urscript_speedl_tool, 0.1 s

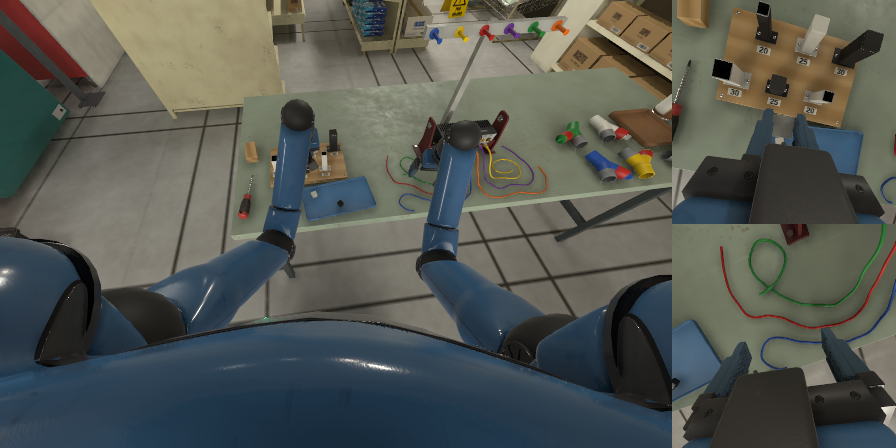R 305 577 510, 2 94 34, 100 0 -6, 94. L -106 542 560, -8 91 41, 98 -1 20, 29. Camera 697, 0 88 48, 100 0 0

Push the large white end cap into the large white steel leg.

speedl(in_tool([0.000, 0.000, 0.000, 0.00, 0.00, 0.00]), a=5) # right
rq_move(0) # right
speedl(in_tool([0.118, -0.206, 0.047, -0.06, -0.02, 0.12]), a=5) # left
rq_move(255) # left
